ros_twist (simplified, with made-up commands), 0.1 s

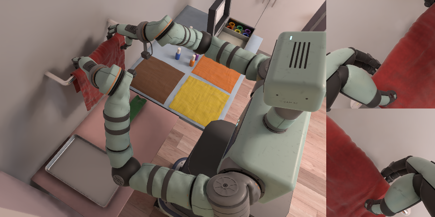R 596 -55 395, 42 3 -91, 90 7 42, 39, tips 13 20 104, 18 73 105, 3 71 106. L 598 111 395, 41 -9 -91, -89 20 -42, 39, tips 13 -20 104, 17 -74 105, 3 -70 106. Base. Camera 220 419 969, 16 -49 -86, -87 -48 11

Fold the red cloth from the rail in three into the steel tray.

right_twist: {linear: {x: 0.000, y: 0.000, z: 0.000}, angular: {x: 0.00, y: 0.00, z: 0.00}}
right_gripper: {position: 0.035}
right_thumb: {thumb_x: 0.001, thumb_y: 0.018, thumb_z: 0.000}
right_index: {index_x: 0.000, index_y: 0.000, index_z: 0.000}
right_middle: {middle_x: 0.000, middle_y: 0.000, middle_z: 0.000}
left_twist: {linear: {x: 0.000, y: 0.000, z: 0.000}, angular: {x: 0.00, y: 0.00, z: 0.00}}
left_gripper: {position: 0.036}
left_thumb: {thumb_x: 0.000, thumb_y: 0.000, thumb_z: 0.000}
left_index: {index_x: 0.000, index_y: 0.000, index_z: 0.000}
left_middle: {middle_x: 0.000, middle_y: 0.000, middle_z: 0.000}
cmd_vel: {linear: {x: 0.000, y: 0.000}, angular: {z: 0.00}}
